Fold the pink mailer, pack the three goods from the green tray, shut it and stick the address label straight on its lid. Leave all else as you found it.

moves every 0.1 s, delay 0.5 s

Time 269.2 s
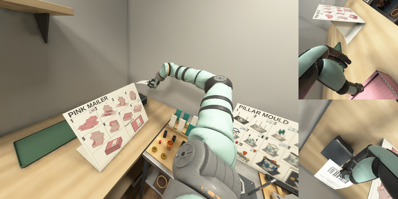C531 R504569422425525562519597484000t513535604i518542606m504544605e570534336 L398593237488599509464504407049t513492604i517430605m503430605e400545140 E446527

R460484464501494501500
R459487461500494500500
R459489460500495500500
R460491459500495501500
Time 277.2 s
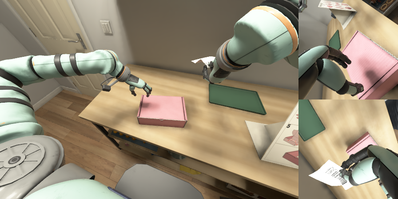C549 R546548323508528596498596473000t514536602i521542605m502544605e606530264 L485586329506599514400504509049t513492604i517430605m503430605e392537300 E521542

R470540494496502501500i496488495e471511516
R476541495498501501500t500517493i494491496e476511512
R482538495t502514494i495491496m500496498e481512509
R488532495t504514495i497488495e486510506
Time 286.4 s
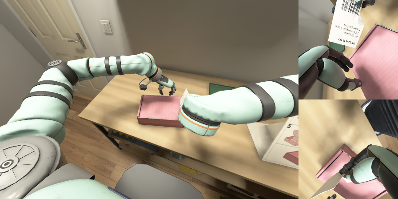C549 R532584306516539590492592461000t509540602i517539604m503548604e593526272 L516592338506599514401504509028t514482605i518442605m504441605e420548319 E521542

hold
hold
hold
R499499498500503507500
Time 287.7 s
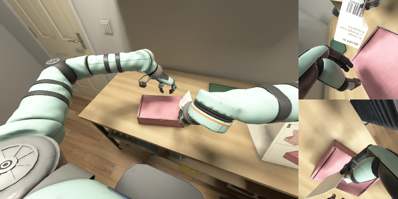C549 R531583305514544589466586462000t508540602i517539604m503548604e601534269 L516591338506599514401504510026t513480605i518442605m504441605e420547319 E521542

R497498500501506518500t508509497
R497499502500506518500t509511495i500490495
R497499503500506517500t508510496i499493497 L500499499
R497499504501506517500t507512494i498495497m500497498
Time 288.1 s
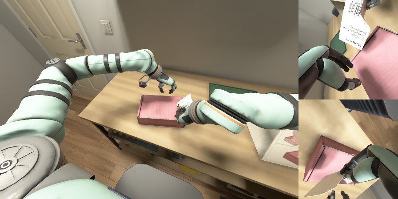C549 R529583305510548587441574467000t508540602i517539604m503548604e608544265 L516591338506599514401504510026t513480605i518442605m504441605e420547319 E521542

R496500504501506517500t507514494i498495498m501496498
R496500503501506517500t508514493i499491496
R493501501500505514500i499490495
R488503500500503510500i499489495m500495498e494518500
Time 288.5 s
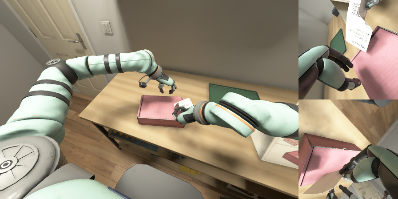C549 R528584306505550586421555473000t509540603i518538604m503548604e612555260 L516591339506599514401504510026t513480605i518442605m504441605e420547319 E521542

R483506506501502505500t508508497i500493497m500497499e488513509
R479508513501501502500i499496498m500496498e482511515
R476509516t507509496
R477508516t508512495i499494497m500495498
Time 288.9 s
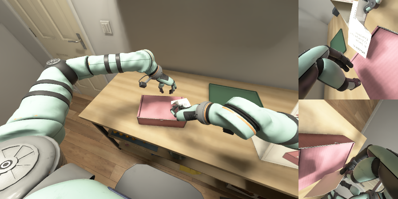C549 R526584308500551586407532481000t508541602i517538604m503548604e614567255 L516591339506599514401504510026t513480605i518442605m504441605e420547319 E521542

R486504509t508514494i499493497
R495501502t508515493
Rt507512495i498498499
Rt506509496i498501500m501497498
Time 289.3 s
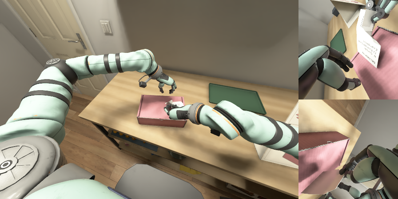C549 R519587312498551586404522485000t509540602i518537604m503548604e609574258 L516591339505599514401504510026t513480605i518442605m504441605e420547319 E521542

R501498500i498499500
R500497507t507508497i498496498
R500497513i498495498
R501501511
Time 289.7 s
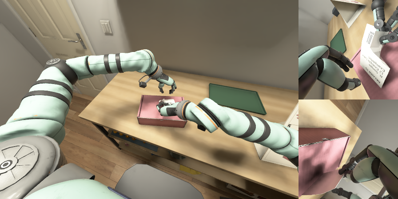C549 R513590316498551586404522485000t511541602i520536603m503548604e603576263 L516591338506599513401504510026t513480605i518442605m504441605e421547319 E521542

R501506505i499493497m500496499
R500509499499500500500
R500510496498500500500
R500510494498500500500
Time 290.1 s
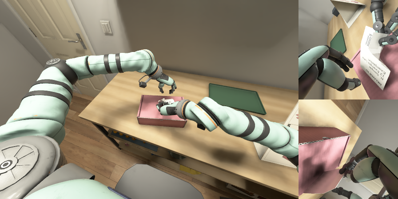C549 R513589318498551586404522485000t510541602i518538604m504548604e602576263 L516591339506599514401504510026t513480605i518442605m504441605e420547319 E521542

R499509493498500501500e501503497
R499508493498500501500e501503497
R499508493498500500500
R500505495
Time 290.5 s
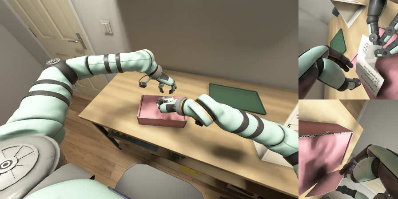C549 R513592321498552586404522484000t509541602i517538604m503548604e601577263 L516591338506599514401504510026t513480605i518442605m504441605e420547319 E521542

hold
hold
hold
hold
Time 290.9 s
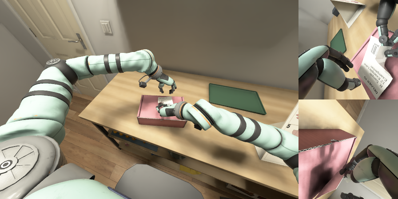C549 R513597319498554584404521484000t509541602i518538604m503548604e602580262 L516591339506599514401504510026t513480605i518442605m504441605e420547319 E521542

R498499499500501500500 L499506499
R497499499500503500500 L499513498
R497499500500503500500 L498515498
R497499500500503500500 L498515498e500506500
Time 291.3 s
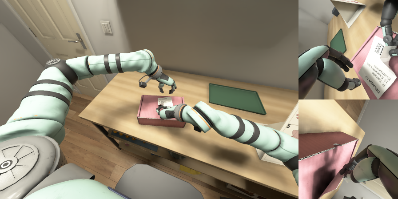C549 R513598318498555583404521483000t509541602i518538604m503548604e602581261 L516591339506599514401504510026t513480605i518442605m504441605e420547319 E521542

L499513499
R500499499 L500511499
L500510498
L500509498
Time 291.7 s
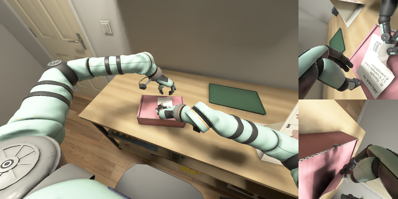C549 R512599318500555583403521486000t509541602i518538604m503548604e601581262 L516595339506599513401504510026t513480605i518442605m504441605e420549319 E521542

R500498499 L500507499
L500505499
Rt509509496i499495497 L500503499
R500499499 Lt500499500
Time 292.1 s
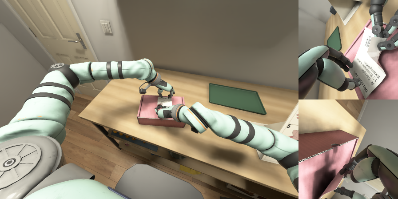C549 R511599318502556583403521488000t509541602i518538604m503548604e600581263 L516601338506599514401504510026t513480605i518442605m504441605e420551319 E521542

Rt509510496i499494497m500496498
Rt509509497
Li501499501
hold
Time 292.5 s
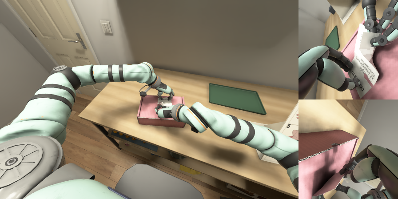C549 R511599318502556583403521488000t509541602i518538604m503548604e599581263 L516604338506599514401505510026t513481605i518442605m504441605e420553319 E521542

R500498500
Lt501498499i500498501
hold
hold
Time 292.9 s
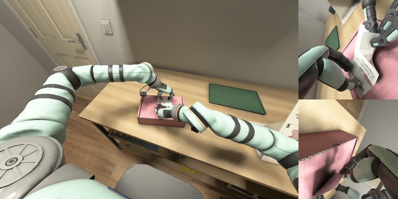C549 R511599319502556583403521488000t509541602i517538604m503548604e600582263 L516604339506599514401504510026t512481605i517442605m504441605e420554319 E521542

Rt505505498i500497499m500498499
Rt500501500i500499500m500500501 Lt500501501i500497501
R499499500t500499500i500501500m500501500 Li500496501
Rt501498500i500502500m500502500
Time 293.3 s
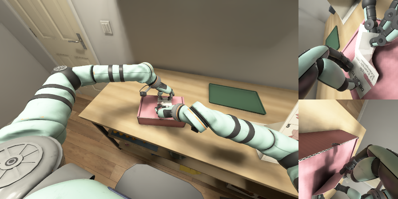C549 R511599319502556583403521488000t509541602i517538604m503548604e599581263 L516604339506599514401505510026t512481605i518442605m504441605e420554319 E521542

Rt501498500i500506501m500502499 Lt500502500
Rt502498500i500506501m500503500 Li501497500
Rt504488501i501517501m500508500 Lt500503501
Rt506479501i501521499m500512500 Lt500504501
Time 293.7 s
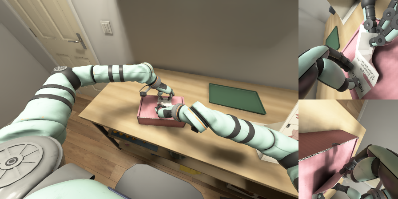C549 R511598319502556583403521488000t509540603i518538604m503548605e599581263 L516604339506599514401505510024t513479604i518443605m504441605e420554319 E521542

Rt507478501i501527498m501510501 Li500497500
Ri500525497
Rt501497500i499519498 Lt500502500
Rt499503501m500501500
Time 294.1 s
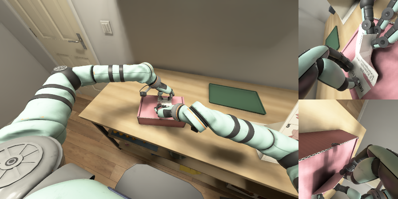C549 R511599319502556583403521488000t507538602i517537604m503551604e599581263 L516604339506599514401505510024t513478604i518442606m504441605e420554320 E521542

Ri499506501
Ri500502502 Lt499499500
Ri500499503 Lt500493499i499504499m500501500
Ri500497503 Lt501487497i499508498m500503499
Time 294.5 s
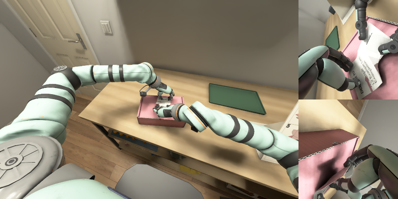C549 R511599319502556583403521488033t514517604i518561602m503563605e599581263 L516604338506599513401505510028t513481605i518440605m504441605e420554319 E521542

Ri500495502 Lt501484496i500510498m500504499
Ri500494501 Lt501488497
Ri501494501 Lt501495499
Ri500493500 Lt499511503i500495501m500497501
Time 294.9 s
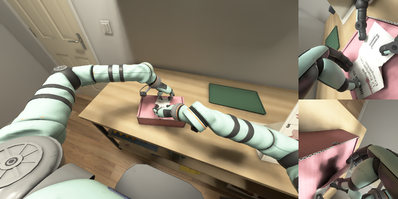C549 R511599319502555583403521488035t513519605i517569603m503564606e599581263 L516604338506599514401504510029t513482605i518439605m504441605e420554319 E521542

Ri500492500m501500500 Li500494502
Ri500492499 Lt499511502i500493502
R501499497499500500500i500492499 Lt500510502i500497501
R500499492497500500500 Lt500510501
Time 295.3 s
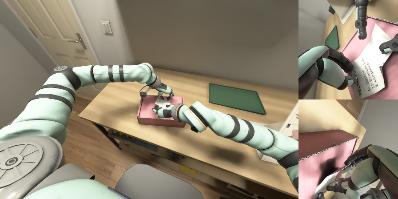C549 R511599319502556583403521488033t513520605i517565606m503564605e599581263 L516605338506599514401505510011t513469602i518446604m504445604e420554319 E521542

R499499489496500501500i499495499 Lt500510501
R498498488495500501500i499497499m500501500 Lt499510502
R498497487495500501500i499499499 Li500501500
R498497486495499501500i500500499 L499502499
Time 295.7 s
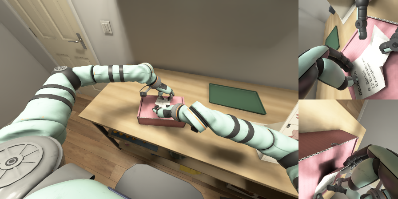C549 R511598319502556583403521488030t513519605i518561606m503563605e599581263 L516605339506599514401505510019t512474603i518442605m504442605e420554319 E521542

R498498486494499501500i500501499
R499498487495500501500i500502500 Lt498503500
R499498491496500501500i500503500m500500499 Lt499501500
R500499496t500502499 Lt499500500
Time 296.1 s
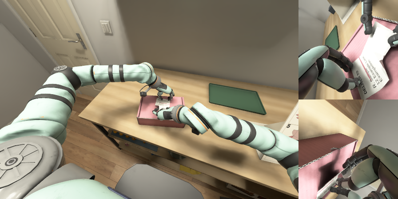C549 R511599315502560580403520487028t513520605i518555605m504563605e599581263 L516604338505599513401504510027t514481604i518440606m504442605e420553319 E521542

Rt500507499i500499500m500498500 Lt500499500
Rt500508498i500497500m500497500 Lt500498500
Rt500508498i500496500 Lt500497500
Rt500504499i500498500 Lt500497500
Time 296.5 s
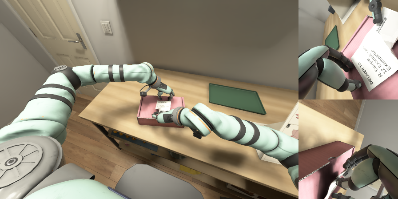C549 R511599310501566575403517485028t513520605i517555604m504564605e600581263 L516604338505599514401504510030t512484605i518441606m504442605e420553320 E521542

Rt500500501 L500499500t500496500
Rt500498501i500501500 L501483502t500495499
R501498501500499501500m500499500 L501467503
R504493506501495506500t501500500m500498500 L500472501t500499500
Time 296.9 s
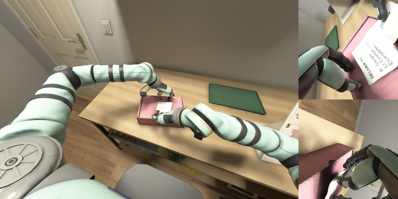C549 R511599309500568574403517485022t513525604i517555604m504563605e600581263 L516604339505599514401504510030t512484605i518441606m504442605e420553320 E521542

R508489511501492511500e514503485 L500487498
R510491514500492512500t500499500m500499500 L501495499t500501500
R510495516499493510500t500496500i500503501 L501497500
R509499517498495508500t500495501 L500497500
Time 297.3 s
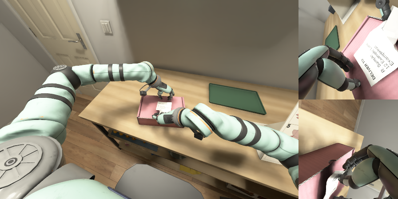C549 R511599309500568574403517485018t513527604i517553604m504562605e600581263 L516602339505599513401504510027t512481605i518441606m504442605e420552319 E521542

R507501515496497506500i500503501
R504504510494498504500 L500497499
R502506504492499503500 L500496499
R501507501490499502500t500499500i500501500 L500496499
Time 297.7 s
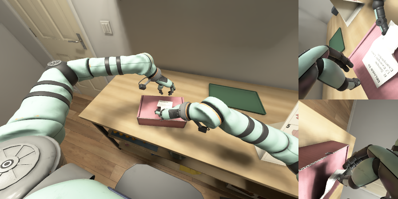C549 R513596314484567573403504475018t513527604i517554604m504561605e604582258 L516595340506599514401504510026t512480605i518441606m504442605e420548320 E521542

R500508499489500501500 L501497499
R500508498489500501500i500501500 L501497499
R500506497489500501500 L500497499
R500502497
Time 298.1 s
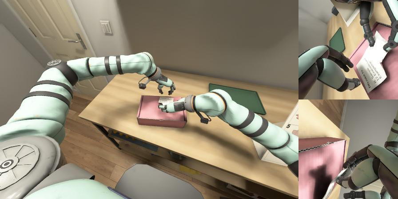C549 R515597320474569567405493470025t513522605i517557605m504561605e605583257 L516594340506599513401504510026t512480604i518441606m504442605e420548319 E521542

R500500498498500500500 L500498499
L500498499
hold
hold
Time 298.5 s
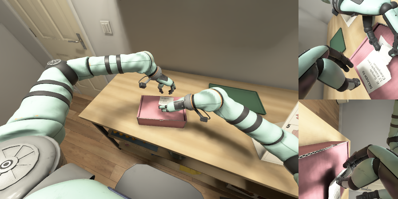C549 R515601320472579555405486471026t513521605i518557605m504561605e603583259 L516593340506599514401504510026t512480604i518441606m504442605e420548319 E521542

hold
L500499499
hold
hold
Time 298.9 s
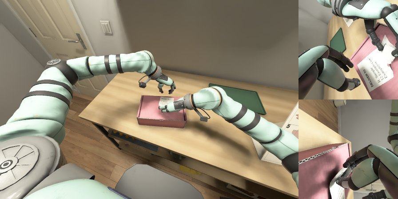C549 R515603319471582550405484472026t513521605i518557605m504561605e603583259 L516593340506599514401504510026t512480604i518441606m504442605e420547319 E521542

R503498497500496500500 L503500498
R507498496500492500500 L506501498
R509499497500491500500 L508502497
R507498497500492500500 L508502496
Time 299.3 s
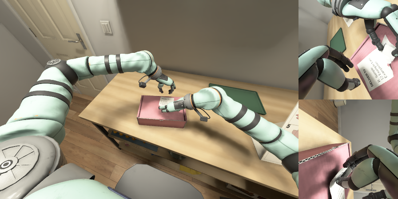C549 R515603319471582550405484472026t513521605i518557605m504561605e603583259 L516593340506599514401504510026t512480604i518441606m504442605e420547319 E521542

R504498497500495500500
hold
hold
L500499499
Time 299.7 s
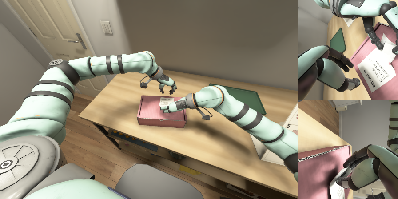C549 R517602319468582547408484465026t513521605i518557605m504561605e603582259 L518594340506599513401504510026t512480604i518441606m504442605e422548320 E521542

L500501499
L499511497
L498522495
L498521496
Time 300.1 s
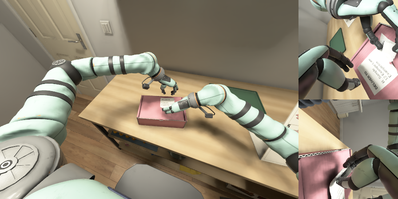C549 R519602318465582545410484459026t513521605i518557605m504561605e604581259 L519594339506599514401504510026t512480604i518441606m504442605e423548320 E521542

L499516498
R500498499 L500511499
L500506499
Rt500499500i500502500m500497500 L500504499
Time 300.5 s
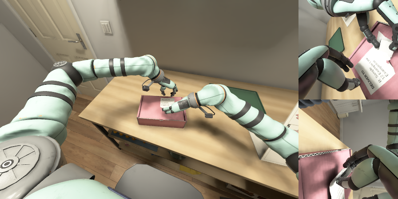C549 R519602318465582545410484459026t513521605i518557605m504561605e604581259 L519598339506599513401504510026t512480604i518441606m504442605e423550320 E521542

hold
hold
Rm500498500 Lt502500501
Li500500499
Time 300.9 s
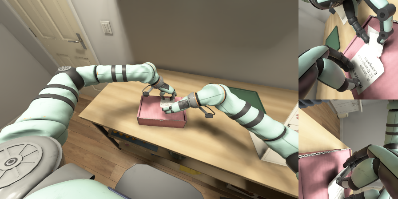C549 R519602318465582545410484459026t513521605i518557605m504561605e604581259 L519605338506599514401504510026t512480604i518441606m504442605e423554320 E521542

Rm500498500 L500502499
Ri500499500 L500495494
L499490489
L498494484
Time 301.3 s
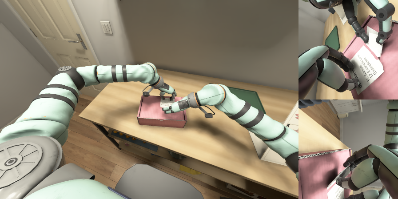C549 R519602318465582545410484459026t513521605i518559605m504559605e604581260 L519605339505599514401504510026t512480604i518441606m504442605e423554321 E521542

L498504482i500500501
L499508488t499500500
L500506495
Rm500499499
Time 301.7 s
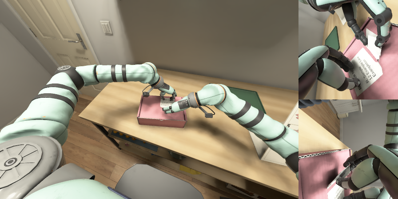C549 R519602318465582545410484459026t513520604i518559605m504559606e604581259 L518604337505599514401504510026t513480605i518441605m504442605e423554320 E521542

L500504499
L500504500t502500500
Lt503500500
hold
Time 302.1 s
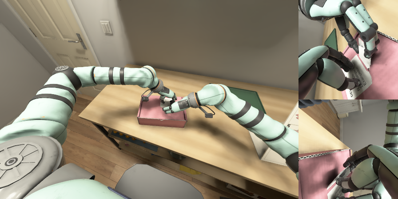C549 R519602318465582545410484459025t513520604i518558605m503558606e604581259 L518605332506599514401504510026t512480605i518441606m504442605e421554320 E521542

L500503500t503501500
Rm499500500 L501498502t504501500
Rm500501500 L501492503
L501486503
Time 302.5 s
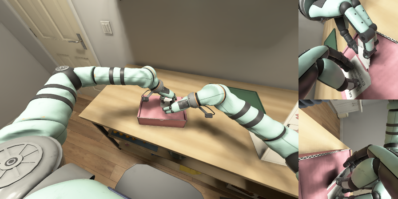C549 R519602318465582545410484459025t513520604i518558605m503558605e604581260 L518605332505599514401504510025t511480604i518441606m504442605e421554320 E521542

L500485503t499500500
L500490501
hold
Lt499500500
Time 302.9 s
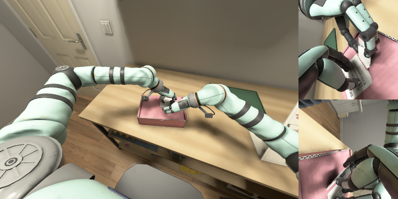C549 R519602318465582545410484459026t513520604i518558605m503558605e604581259 L518604332505599514401504510026t514480604i518441606m504442605e421554320 E521542

hold
L501500500
Ri500501500 L504508503
L507515505
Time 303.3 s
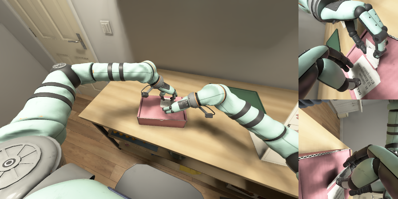C549 R519602318465582545410484459026t513520604i518558605m503559605e604581259 L518600333506599514401504510026t514480604i518441606m504442605e421551320 E521542

L510510508
L511502510
L507501506
L502503501
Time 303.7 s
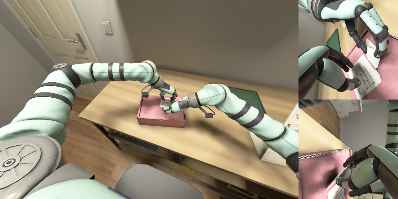C549 R519602318465582545410484459026t513520604i518558605m503559605e604581259 L519601334506599514401504510026t513480604i518441606m504442605e421551320 E521542

Ri500499500m500500501 L500504499t499499500
hold
Lt499498501
hold
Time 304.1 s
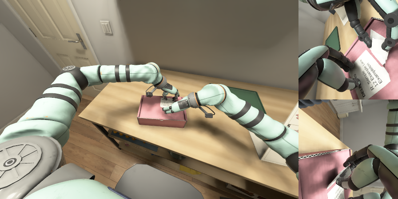C549 R519602318465582545410484459026t513520604i518559605m503559605e604581259 L523605338505599513401504510026t513481604i518441606m504442605e426555321 E521542

Rm500499499
L500504499
L499503494
L499501488
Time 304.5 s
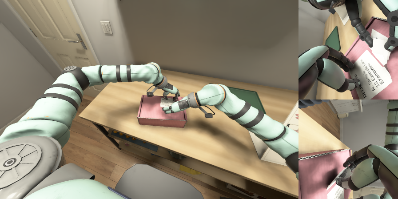C549 R519602318465582545410484459026t513520604i518559605m503559606e604581260 L523605338505599514401504510027t513481604i518441606m504442605e427555322 E521542

L498500482t503498500
L497499479e495497499
Rm500501500 L498501485t504499499e497498500
L500504494t503500499
